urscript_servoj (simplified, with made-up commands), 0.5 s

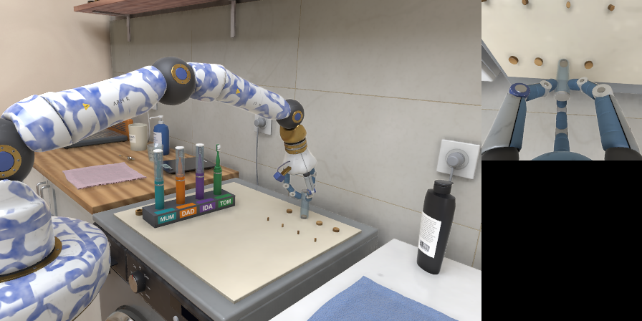R joints -5 67 -24 47 27 50 -78, 779 -52 82, 35 -3 -94, 43 89 13, 19, tips 0 -16 145, 15 11 146, -15 9 146. Torso joints 588. Base. Camera -27 -634 441, 66 70 -26, 73 -68 3
servoj([-0.0872, 1.1664, -0.4142, 0.8233, 0.4784, 0.8644, -1.3689])
rq_move(222)
set_thumb([0.000, -0.016, 0.145])
set_index([0.015, 0.011, 0.146])
set_middle([-0.015, 0.009, 0.146])
set_torso([0.588])
set_base([0.000, 0.000, 0.0000])

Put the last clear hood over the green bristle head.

servoj([-0.1644, 1.0612, -0.4753, 0.8990, 0.5008, 0.9266, -1.3615])
rq_move(212)
set_thumb([0.000, 0.013, 0.126])
set_index([-0.020, -0.014, 0.114])
set_middle([0.020, -0.011, 0.115])
set_base([0.000, 0.000, 0.0002])
